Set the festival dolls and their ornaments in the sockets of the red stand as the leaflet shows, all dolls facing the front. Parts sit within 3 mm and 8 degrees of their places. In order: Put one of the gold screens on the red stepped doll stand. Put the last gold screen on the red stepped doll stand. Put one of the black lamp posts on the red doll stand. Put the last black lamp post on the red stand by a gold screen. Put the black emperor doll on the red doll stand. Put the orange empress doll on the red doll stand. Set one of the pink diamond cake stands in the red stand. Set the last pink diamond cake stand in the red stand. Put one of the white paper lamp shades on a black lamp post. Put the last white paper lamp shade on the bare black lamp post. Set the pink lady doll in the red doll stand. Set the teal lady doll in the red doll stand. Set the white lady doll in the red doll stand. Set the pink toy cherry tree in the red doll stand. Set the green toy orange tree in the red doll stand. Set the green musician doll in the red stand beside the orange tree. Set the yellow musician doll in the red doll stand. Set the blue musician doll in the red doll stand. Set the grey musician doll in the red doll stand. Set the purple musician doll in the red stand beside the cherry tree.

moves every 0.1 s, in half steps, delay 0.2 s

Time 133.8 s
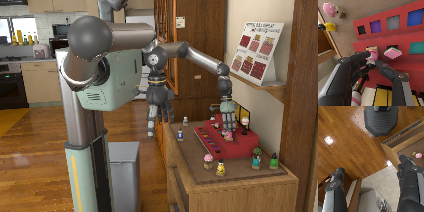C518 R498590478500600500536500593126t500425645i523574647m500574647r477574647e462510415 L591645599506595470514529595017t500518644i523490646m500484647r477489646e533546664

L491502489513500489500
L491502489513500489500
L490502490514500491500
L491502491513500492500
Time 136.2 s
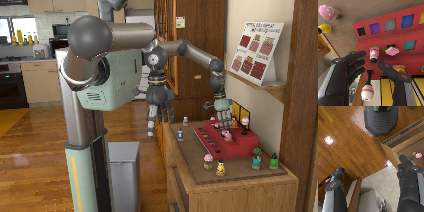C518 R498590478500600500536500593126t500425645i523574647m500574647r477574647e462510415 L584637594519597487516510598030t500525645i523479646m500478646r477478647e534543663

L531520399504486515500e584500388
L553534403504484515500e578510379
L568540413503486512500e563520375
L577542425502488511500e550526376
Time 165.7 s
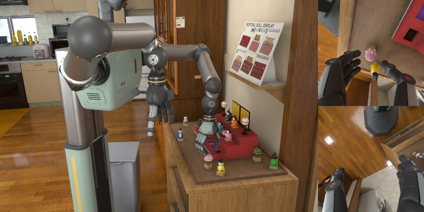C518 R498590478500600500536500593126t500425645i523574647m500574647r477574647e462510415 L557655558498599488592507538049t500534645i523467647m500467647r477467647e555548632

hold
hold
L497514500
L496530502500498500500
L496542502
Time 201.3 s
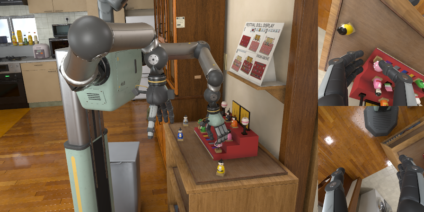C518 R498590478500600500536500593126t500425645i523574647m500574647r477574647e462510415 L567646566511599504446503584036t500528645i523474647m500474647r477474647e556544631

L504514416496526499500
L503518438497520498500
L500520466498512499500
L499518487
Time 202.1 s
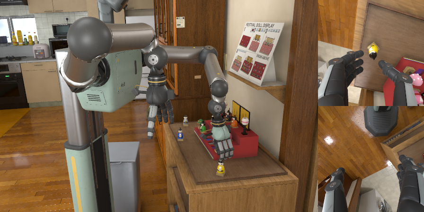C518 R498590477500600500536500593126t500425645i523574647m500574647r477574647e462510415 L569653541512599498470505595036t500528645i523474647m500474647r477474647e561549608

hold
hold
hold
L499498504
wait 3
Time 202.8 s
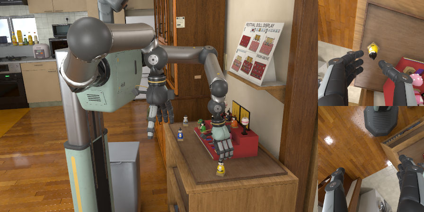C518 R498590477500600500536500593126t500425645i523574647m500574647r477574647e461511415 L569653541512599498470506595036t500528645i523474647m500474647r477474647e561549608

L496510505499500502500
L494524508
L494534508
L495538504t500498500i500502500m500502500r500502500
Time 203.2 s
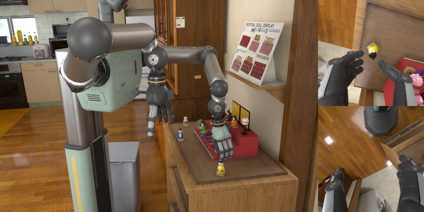C518 R498590477500600500536500593126t500425645i523574647m500574647r477574647e462511415 L569653542512599498470506595036t500528645i523474647m500474647r477474647e561549609

L496534502t500495500i500505500m500505500r500505500
L499526502t500495500i500505500m500505500r500505500
L497516500t500495500i500505500m500505500r500505500
L497506500t500495500i500505500m500505500r500505500
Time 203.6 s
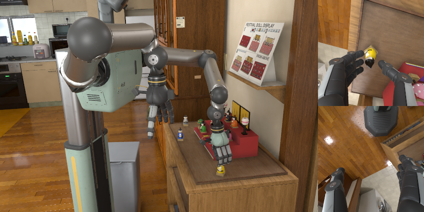C518 R498590478500600500536500593126t500425645i523574647m500574647r477574647e462511415 L568661543512599498470506595033t500526645i523476647m500475647r477476647e560554609

Lt500495500i500505500m500505500r500505500
Lt500495500i500505500m500505500r500505500
Lt500495500i500505500m500505500r500505500
Lt500499500i500505500m500501500r500505500
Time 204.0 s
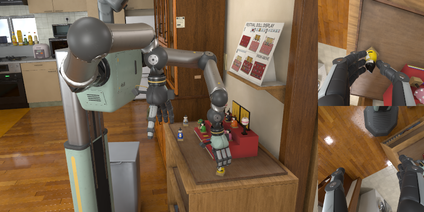C518 R498590477500600500536500593126t500425645i523574647m500574647r477574647e462511415 L568664543512599498470506595021t500520645i523482647m500481647r477482647e560556608

Li500505500r500505500
Lt500497499i500501500m500503499r500501500
Lt500493498i500501499m500505499r500501499
Lt500492497i500501499m500506498r500501499
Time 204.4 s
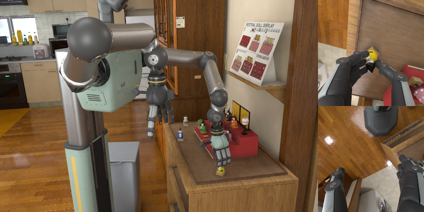C518 R498590477500600500536500593126t500425645i523574647m500574647r477574647e462511415 L568664543512599498470506595019t500519645i523488647m500482647r477487647e560556608

hold
Lm500507498
Lm500508498
Li500501500
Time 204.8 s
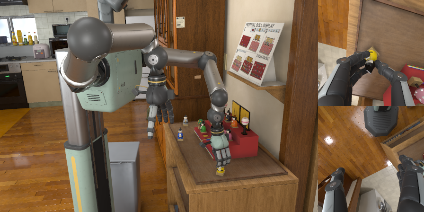C518 R498590477500600500536500593126t500425645i523574647m500574647r477574647e462511415 L568664543512599498470506595016t500516645i523489646m500482647r477489646e560556608

L499498502
L496488502
L490476503
L469470512500504500500e500480510
L447468529503510500500e499478522
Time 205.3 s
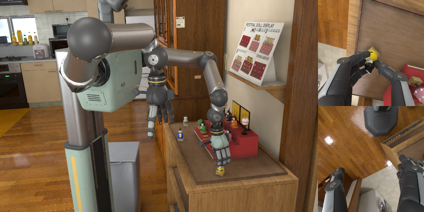C518 R498590477500600500536500593126t500425645i523574647m500574647r477574647e462511415 L568663543512599497470506595016t500516644i523490646m500482648r477489646e560555609

L438466559504520498500e494476545
L441466588506528499500
L455468603507532497500
L468474610507534497500
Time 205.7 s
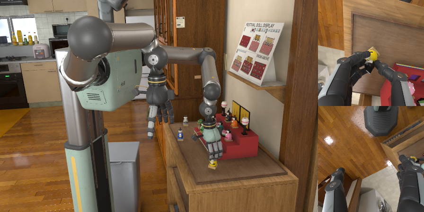C518 R498590477500600500536500593126t500425645i523574647m500574647r477574647e462510415 L560657547512599498476505597016t500516644i523490646m500482648r477489646e560550615

L477478614508534499500
L482482613508534499500e448478606
L488484612508536499500e434486612
L494486614508536499500e415494614
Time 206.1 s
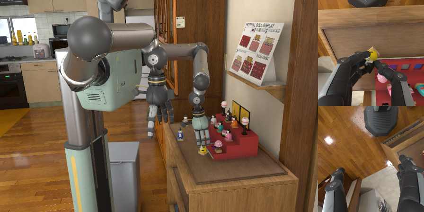C518 R498590478500600500536500593126t500425645i523574647m500574647r477574647e462510415 L551650573514599500503500600016t500516644i523490646m500482648r477489646e553546638

L501490614508534499500t500496499m500509497e404496606
L506492615508534499500
L512494613508534499500
L519498610508532499500
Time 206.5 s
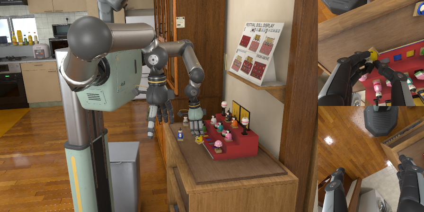C518 R498590478500600500536500593126t500425645i523574647m500574647r477574647e462510415 L550648599516599502530494595016t500516644i523490646m500482648r477489646e534544663

L529504603508530499500
L539510590508526499500
L545514567506520499500
L544516544504512498500
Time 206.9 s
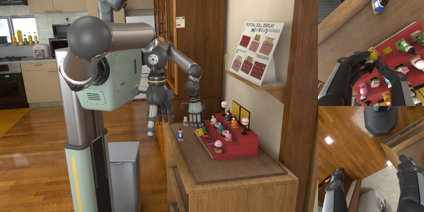C518 R498590478500600500536500593126t500425645i523574647m500574647r477574647e462510415 L555648623517598503552488585016t500516645i523490646m500482647r477489646e510546679

L532514523504506498500
L515512506
L503506500
hold
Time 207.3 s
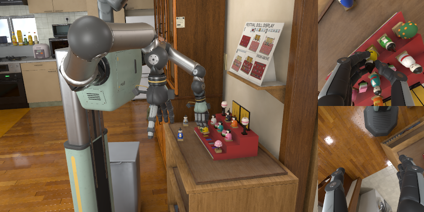C518 R499590478500600500536500593126t500425645i523574647m500574647r477574647e462510415 L564651635518598505560485579016t500516645i523490646m500482647r477489646e508547680

hold
hold
hold
hold
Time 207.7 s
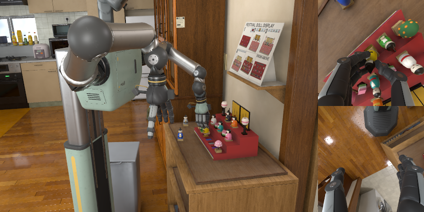C518 R498590478500600500536500593126t500425645i523574647m500574647r477574647e462510415 L565652635518598505560485579016t500516645i523490646m500482647r477489646e509547680

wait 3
L497498498
L498498496
hold
L497496498
hold
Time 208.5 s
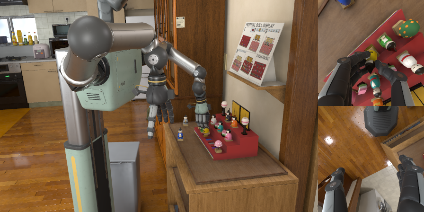C518 R498590478500600500536500593126t500425645i523574647m500574647r477574647e462510415 L565653634518598505560485579016t500516645i523490646m500482647r477489646e509547680

hold
L497500500
L498504503499500502500
L496506505499502502500
L498508503
L497510500
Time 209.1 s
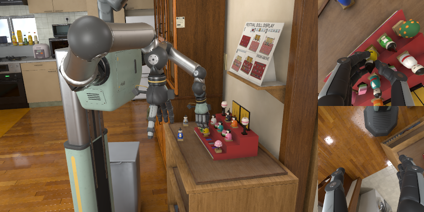C518 R498590478500600500536500593126t500425645i523574647m500574647r477574647e462510415 L565653635517598505560486579016t500516645i523490646m500482647r477489646e509547680

L495506496
L492500494
L493498493
L493498493
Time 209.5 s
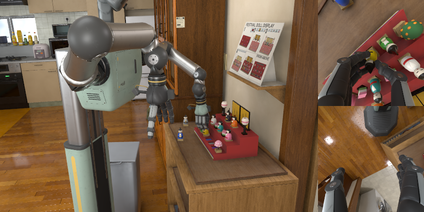C518 R498590478500600500536500593126t500425645i523574647m500574647r477574647e462510415 L565655635517598504561486578016t500516645i523490646m500482647r477489646e509547680

L497500498496500502500
L502502504490500507500
L505502506486500509500
L506504509486500509500
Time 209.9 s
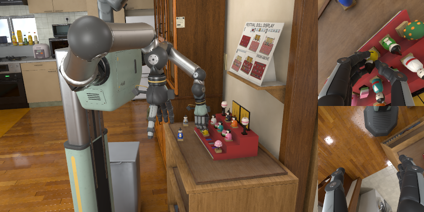C518 R498590478500600500536500593126t500425645i523574647m500574647r477574647e462510415 L564655634517599503561487578016t500516645i523490646m500482647r477489646e509547680

L505504511487500511500
L504502508487500511500
L505502506489500509500
L503502507490500507500
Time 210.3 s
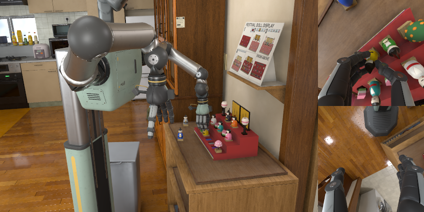C518 R498590478500600500536500593126t500425645i523574647m500574647r477574647e462510415 L565657636509599493561500579016t500516645i523490646m500482647r477489646e509547680

L501500506
L499500502
hold
hold
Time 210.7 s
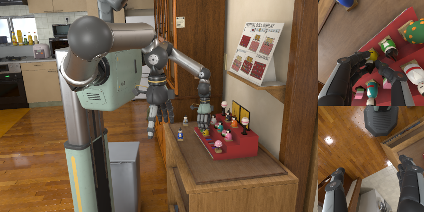C518 R499590478500600500536500593126t500425645i523574647m500574647r477574647e462510415 L566657637503599486561509579016t500516645i523490646m500483647r477489646e510547679

L498496499t500496499m500507498
Lt500499500m500503499
Lt500501500m500499500
Li500499500r500499500
Lt500501500i500498500m500499500r500498500
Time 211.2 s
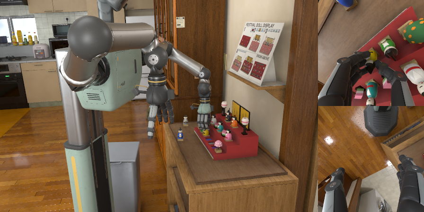C518 R498590478500600500536500593126t500425645i523574647m500574647r477574647e462510415 L566657637503599486561509579016t500517645i523490646m500483647r477489646e510547679

L497496498t500501500m500499500
L496484499500498500500t500503500i500497500m500497500r500497500
L490470500500492500500t500506499i500492500m500495499r500492500
L472458502502474501500t500506499i500490500r500491500
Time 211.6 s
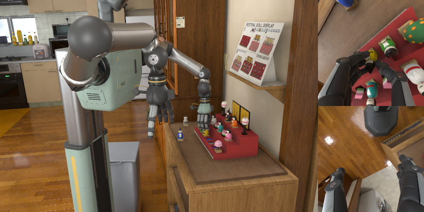C518 R498590478500600500536500593126t500425645i523574647m500574647r477574647e462510415 L566657637503599486561509579020t500518645i523488646m500481648r477487646e510547679

L453450503503456502500t500505500i500492501r500493501
L439452505505442504500t500502501m500500499e434512519
L431458507505434504500t500502500i500496500m500499500r500497500
L428468507503430502500t500503500i500495500m500497500r500495500
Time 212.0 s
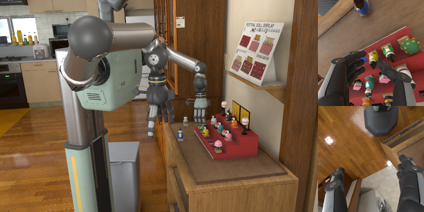C518 R498590478500600500536500593126t500425645i523574647m500574647r477574647e462510415 L559648638505599489540508591030t500524645i523479646m500476647r477479646e501547683

L425476508503428502500t500503500i500496500r500496500e432494512
L425484508503426500500m500498500e438482507
L426492506503428500500e444476506
L431506507501432498500e448486500
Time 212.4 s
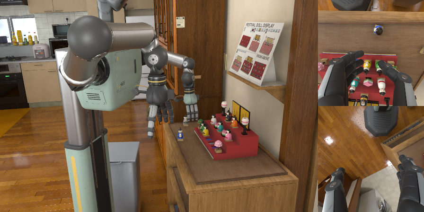C518 R498590478500600500536500593126t500425645i523574647m500574647r477574647e462510415 L544641640509599495487506599035t500527645i523474646m500474646r477475646e484548686

L438520507502438497500e453498500
L455536504501456498500
L476546502501476498500
L490540500
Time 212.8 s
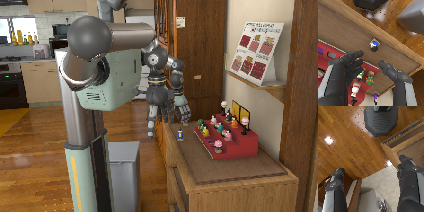C518 R498590478500600500536500593126t500425645i523574647m500574647r477574647e462510415 L530644642512599502442505581036t500527645i523474646m500474646r477474646e472545687

L496526499
L497510500
hold
hold
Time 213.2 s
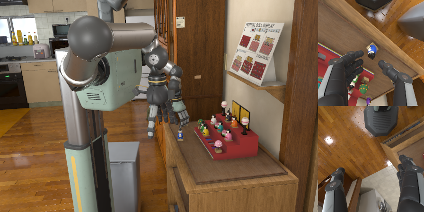C518 R499590478500600500536500593126t500425645i523574647m500574647r477574647e462510415 L528652642512599503437505578036t500527645i523474646m500474646r477474647e473546687

L498498499
hold
hold
hold
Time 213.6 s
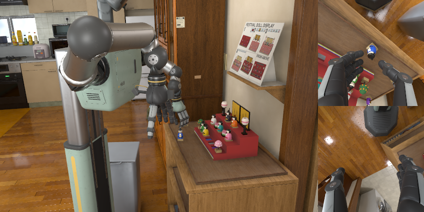C518 R498590478500600500536500593126t500425645i523574647m500574647r477574647e462510415 L528652642512599503437505578036t500527645i523474646m500474646r477474647e473546687

L498510499498500499500
L499524502
L499534502
L497540500t500498500i500502500m500501500r500502500
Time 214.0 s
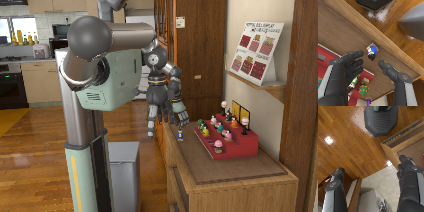C518 R498590478500600500536500593126t500425645i523574647m500574647r477574647e462510415 L528654642512599502437506578036t500527645i523474646m500474646r477474647e473546687

L497536500t500495500i500505500m500505500r500505500
L498526499e530492499
L498514499t500495500i500505500m500505500r500505500e524492498
L497506500t500495500i500505500m500505500r500505500e514494498
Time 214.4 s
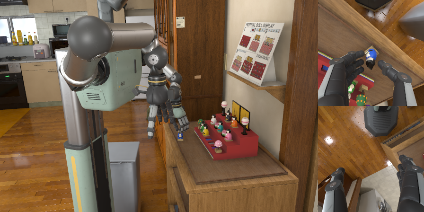C518 R499590478500600500536500593126t500425645i523574647m500574647r477574647e462510415 L528662643512599502437506578031t500525645i523477647m500476646r477477647e478547687

Lt500495500i500505500m500504500r500505500e506496499
Lt500495500i500505500m500505500r500505500
Lt500495500i500505500m500505500r500505500
Lt500499500i500505500m500499500r500505500
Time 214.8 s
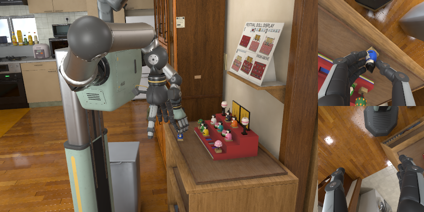C518 R498590478500600500536500593126t500425645i523574647m500574647r477574647e462510415 L528664643512599502437506578020t500519645i523483647m500481646r477483647e481545687

Lt500501500i500505500m500499500r500505500
Lt500498499i500500499m500502499r500500499
Lt500494498i500500499m500505499r500500499
Lt500492497i500501499m500506498r500501499
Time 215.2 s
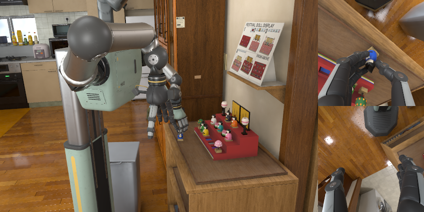C518 R498590478500600500536500593126t500425645i523574647m500574647r477574647e462510415 L528664643512599502437506578020t500518645i523488647m500481647r477488647e481545687

Lt500493498
hold
Lt500496499m500507498
hold
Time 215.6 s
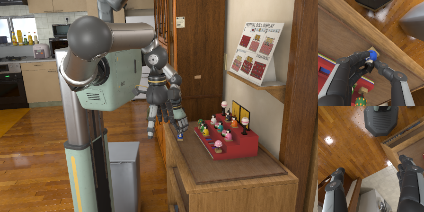C518 R498590478500600500536500593126t500425645i523574647m500574647r477574647e462510415 L528664643512599502437506578016t500515644i523489646m500481647r477489646e481545687

L498496499
L500484497500502500500
L502466497500506500500
L515446489503520500500
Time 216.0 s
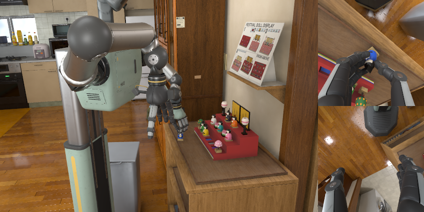C518 R498590478500600500536500593126t500425645i523574647m500574647r477574647e462510415 L528663643512599502438506578017t500515644i523489645m500481647r477489645e481545687

L535432479506536499500
L551430470507550500500
L559432466510560500500e555506495
L563438464510564500500e564510490
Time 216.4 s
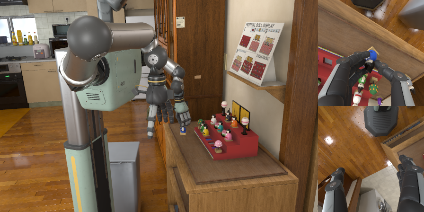C518 R498590478500600500536500593126t500425645i523574647m500574647r477574647e462510415 L534651639513599502454504589017t500515645i523489645m500481647r477489645e481543687

L566444464510564500500
L567450462510566500500
L567462462513568499500
L568476460513570499500
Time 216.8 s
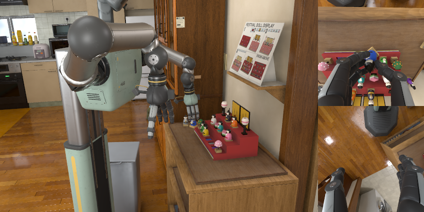C518 R499590478500600500536500593126t500425645i523574647m500574647r477574647e462510415 L548638632514599502502497600017t500515645i523489645m500481647r477489645e494544685

L564496462512566501500
L551528470510552500500
L535554479507536497500
L514566491503520500500
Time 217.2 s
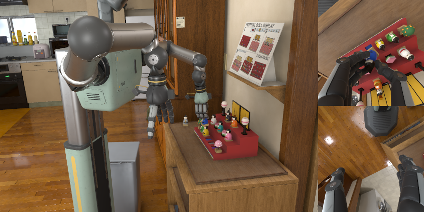C518 R499590478500600500536500593126t500425645i523574647m500574647r477574647e462510415 L563635623515599504550489586017t500515645i523489645m500481647r477489645e511544679

L501564498
L497548500
L497530500500500497500
L497512500
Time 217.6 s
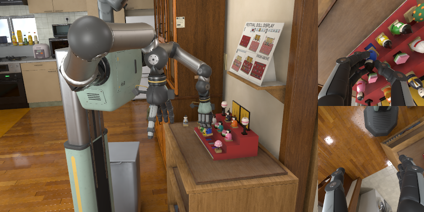C518 R498590478500600500536500593126t500425645i523574647m500574647r477574647e462510415 L567649621515599504561487578017t500515645i523489645m500481647r477489645e519547674

hold
hold
hold
L498498499
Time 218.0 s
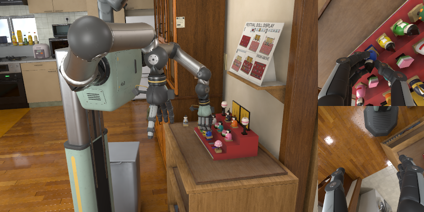C518 R498590478500600500536500593126t500425645i523574647m500574647r477574647e462510415 L567652621516599504561487578017t500515645i523489645m500481647r477489645e520548674

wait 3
L497502500
L496506502503500500500
L499508502
L500510500
L497508498
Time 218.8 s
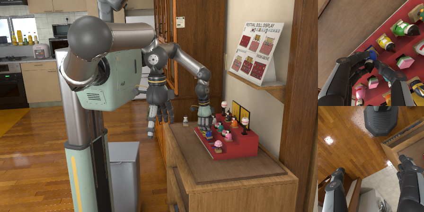C518 R498590478500600500536500593126t500425645i523574647m500574647r477574647e462510415 L567653622516599505561486578017t500515645i523489645m500481647r477489645e520548674

L494504495
L492500494
L493498493
hold
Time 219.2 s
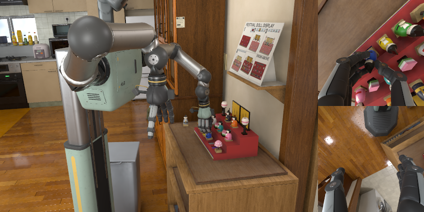C518 R499590478500600500536500593126t500425645i523574647m500574647r477574647e462510415 L567655621516599505561486578017t500515645i523489645m500481647r477489645e521549673

L500500500492500504500
L503504507487500508500
L503504510486500509500
L504502508487500511500
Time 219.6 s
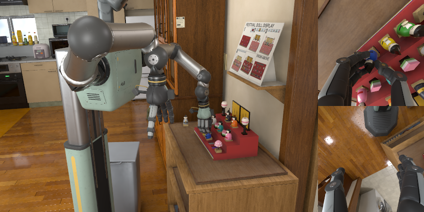C518 R498590478500600500536500593126t500425645i523574647m500574647r477574647e462510415 L566656621515599503561488579016t500515645i523489645m500481647r477489645e521549673

L506502509487500511500
L506504509487500508500
L504504508490500507500
L501502506491500506500
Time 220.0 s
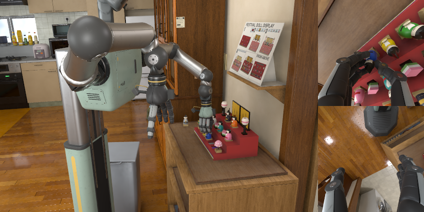C518 R498590478500600500536500593126t500425645i523574647m500574647r477574647e462510415 L568657623507600493561501579016t500515645i523489645m500481647r477489645e519548675

L499500502495500504500
hold
hold
L498498499t500498499m500505499
